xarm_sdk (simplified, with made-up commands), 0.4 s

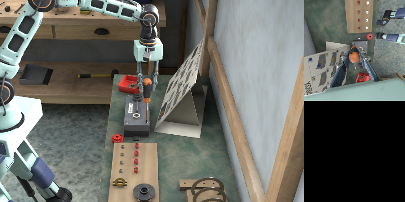R 521 217 245, 0 0 -100, -90 -43 0, 32. Base. Camera 799 -1054 1051, -16 81 -56, 98 22 3
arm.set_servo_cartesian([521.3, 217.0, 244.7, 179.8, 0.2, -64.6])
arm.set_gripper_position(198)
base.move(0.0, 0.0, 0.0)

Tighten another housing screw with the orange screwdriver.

arm.set_servo_cartesian([521.1, 218.4, 244.6, 180.0, -0.3, -108.3])
arm.set_gripper_position(139)
base.move(-0.1, 0.2, 0.0)
